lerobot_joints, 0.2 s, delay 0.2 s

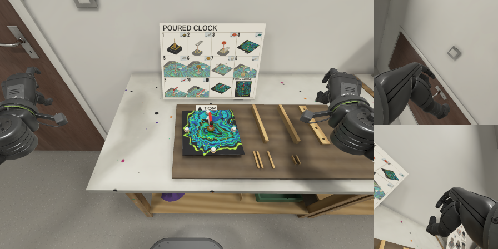R joints 105 91 -115 136 -7 -64 96, 508 -388 209, 73 -25 -64, 60 -22 77, 12, tips 14 22 91, 14 57 92, 6 37 62, -8 34 56, -18 33 50. L joints 113 95 -124 135 -15 -61 99, 505 405 216, 77 27 -57, -54 -19 -82, 45, tips 13 0 102, 13 -79 103, 5 -37 62, -8 -34 55, -18 -33 51. Torso joints 682. Base. Head 0 50. Camera 129 0 498, 64 0 -77, 0 -100 0
{"right_j1.pos": 104.8, "right_j2.pos": 91.5, "right_j3.pos": -114.6, "right_j4.pos": 135.6, "right_j5.pos": -7.4, "right_j6.pos": -63.7, "right_j7.pos": 96.3, "right_grip.pos": 15, "right_thumb_x.pos": 13.8, "right_thumb_y.pos": 21.7, "right_thumb_z.pos": 90.9, "right_index_x.pos": 14.2, "right_index_y.pos": 56.9, "right_index_z.pos": 91.5, "right_middle_x.pos": 5.7, "right_middle_y.pos": 36.5, "right_middle_z.pos": 62.2, "right_ring_x.pos": -7.9, "right_ring_y.pos": 33.9, "right_ring_z.pos": 55.6, "right_little_x.pos": -17.5, "right_little_y.pos": 32.8, "right_little_z.pos": 50.0, "left_j1.pos": 112.7, "left_j2.pos": 94.6, "left_j3.pos": -123.8, "left_j4.pos": 134.7, "left_j5.pos": -15.3, "left_j6.pos": -61.3, "left_j7.pos": 99.0, "left_grip.pos": 56, "left_thumb_x.pos": 12.9, "left_thumb_y.pos": 0.1, "left_thumb_z.pos": 101.7, "left_index_x.pos": 13.1, "left_index_y.pos": -78.7, "left_index_z.pos": 103.0, "left_middle_x.pos": 5.2, "left_middle_y.pos": -36.6, "left_middle_z.pos": 62.2, "left_ring_x.pos": -8.2, "left_ring_y.pos": -33.9, "left_ring_z.pos": 55.4, "left_little_x.pos": -18.2, "left_little_y.pos": -33.0, "left_little_z.pos": 50.6, "t1.pos": 682.0, "forward.pos": 0.0, "left.pos": 0.0, "turn_left.pos": 0.0, "pan.pos": 0.0, "tilt.pos": 50.0}

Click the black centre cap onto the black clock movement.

{"right_j1.pos": 103.2, "right_j2.pos": 94.0, "right_j3.pos": -115.3, "right_j4.pos": 134.8, "right_j5.pos": -16.0, "right_j6.pos": -62.3, "right_j7.pos": 100.1, "right_grip.pos": 16, "right_thumb_x.pos": 14.3, "right_thumb_y.pos": 21.7, "right_thumb_z.pos": 90.1, "right_index_x.pos": 14.1, "right_index_y.pos": 56.9, "right_index_z.pos": 91.5, "right_middle_x.pos": 5.7, "right_middle_y.pos": 36.5, "right_middle_z.pos": 62.3, "right_ring_x.pos": -8.0, "right_ring_y.pos": 33.9, "right_ring_z.pos": 55.6, "right_little_x.pos": -17.4, "right_little_y.pos": 32.8, "right_little_z.pos": 50.1, "left_j1.pos": 112.7, "left_j2.pos": 94.6, "left_j3.pos": -123.8, "left_j4.pos": 134.7, "left_j5.pos": -15.3, "left_j6.pos": -61.4, "left_j7.pos": 99.0, "left_grip.pos": 56, "left_thumb_x.pos": 13.5, "left_thumb_y.pos": -0.7, "left_thumb_z.pos": 101.8, "left_index_x.pos": 13.2, "left_index_y.pos": -78.7, "left_index_z.pos": 102.9, "left_middle_x.pos": 5.2, "left_middle_y.pos": -36.4, "left_middle_z.pos": 62.8, "left_ring_x.pos": -8.3, "left_ring_y.pos": -33.7, "left_ring_z.pos": 55.7, "left_little_x.pos": -18.0, "left_little_y.pos": -32.7, "left_little_z.pos": 50.3, "t1.pos": 682.0, "forward.pos": 0.0, "left.pos": -0.1, "turn_left.pos": 0.0, "pan.pos": 0.0, "tilt.pos": 50.0}
